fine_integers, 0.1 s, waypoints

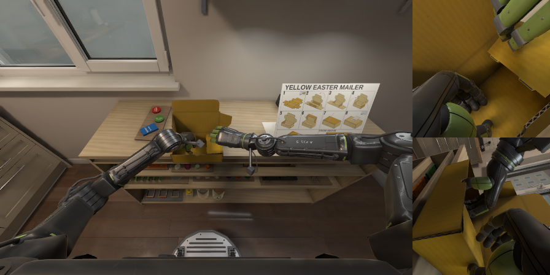R 511 -59 920, 66 24 -71, 1 94 33, 34, tips 15 23 124, 21 73 125, 4 71 125, -12 69 121, -27 71 109. L 496 69 866, 2 -10 -99, -98 19 -4, 23, tips 16 -31 123, 21 -69 125, 4 -69 124, -12 -70 121, -27 -73 109. Base. Head 0 49. Camera 98 -2 1407, 66 0 -75, 0 -100 0
51076,-5891,91995,1678,23942,4031,3374,1466,2314,12368,2067,7307,12502,383,7069,12454,-1232,6910,12147,-2732,7115,10936,49616,6907,86626,19598,-23839,1381,2272,1578,-3150,12253,2107,-6938,12495,383,-6905,12380,-1210,-7036,12150,-2710,-7292,10888,0,0,0,-11,8483

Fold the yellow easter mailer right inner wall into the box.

51361,-5596,90235,597,23935,2889,3477,1566,2314,12368,2067,7407,12502,383,7162,12543,-1235,6958,12149,-2738,7156,10935,49047,7008,85166,19554,-23659,1145,2974,1497,-2375,12448,2105,-6901,12498,414,-6950,12549,-1213,-7105,12155,-2714,-7274,10888,23,-11,-1,-128,8376
